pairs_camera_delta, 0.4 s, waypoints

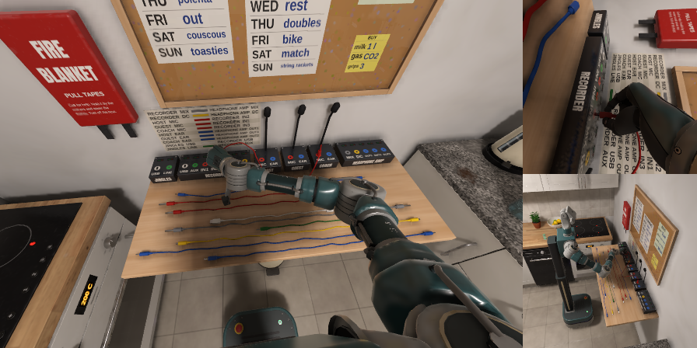R -147 -61 746, 12 -24 96, -95 -32 4, 0, tips 14 36 124, 19 59 126, 7 45 63, -10 43 56, -22 41 51. Base. Head -7 52. Camera 1547, 0 -62 -78

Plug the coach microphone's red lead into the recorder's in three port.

position x=+2 y=+10 z=+10 rotation rx=+0.1 ry=-0.8 rz=+0.6 grip=-1 thumb thumb_x=+8 thumb_y=+29 thumb_z=-13 index index_x=+3 index_y=-29 index_z=-15 middle middle_x=+0 middle_y=+0 middle_z=+1 ring ring_x=+0 ring_y=+0 ring_z=+0 little little_x=+0 little_y=+0 little_z=+0 | base forward=+0 left=+0 turn_left=+0.0
